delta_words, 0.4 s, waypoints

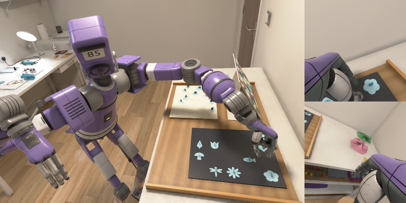R -358 470 399, 0 100 0, 75 0 -67, 96, tips 15 -12 123, 21 106 124, 4 106 125, -13 107 122. L 338 627 515, -7 93 -35, -98 1 22, 7, tips 15 -31 124, 15 -63 125, 6 -43 74, -10 -40 66. Camera 1587, -7 55 83, 99 13 0

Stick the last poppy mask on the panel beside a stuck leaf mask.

R down 1 tipaway 0 L right 23 down 7 near 29 tipnear 1 ccw 9 close 1t500500500i500500500m500500500r500500499
